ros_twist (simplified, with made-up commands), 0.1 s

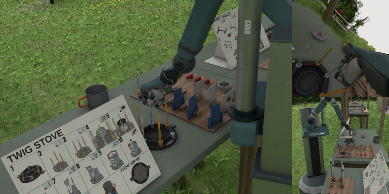R 116 532 88, -1 12 -99, 17 98 11, 0, tips 18 37 106, 19 52 107, 7 45 63. Base. Camera -865 66 737, 78 38 -49, 39 -92 -10

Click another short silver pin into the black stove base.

twist: {linear: {x: 0.000, y: 0.000, z: 0.000}, angular: {x: 0.00, y: 0.00, z: 0.00}}
gripper: {position: 0.000}
thumb: {thumb_x: 0.005, thumb_y: 0.016, thumb_z: -0.015}
index: {index_x: 0.005, index_y: -0.015, index_z: -0.015}
middle: {middle_x: 0.000, middle_y: 0.000, middle_z: 0.000}
cmd_vel: {linear: {x: 0.000, y: 0.000}, angular: {z: 0.00}}
